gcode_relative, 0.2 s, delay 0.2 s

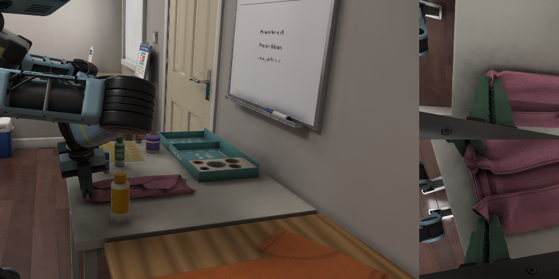R 332 -44 807, 12 20 -97, 99 0 12, 3. L 333 53 807, 13 -28 -95, 99 0 14, 4. Base. Camera 248 -1067 1248, 38 89 -26, 93 -37 7

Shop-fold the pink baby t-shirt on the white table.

T1 G91 G1 X6.2 Y0.7 Z12.2 A0.1 B0.4 C-0.2 S0.0
T2 G91 G1 X6.1 Y0.5 Z11.9 A0.2 B0.9 C0.0 S3.9
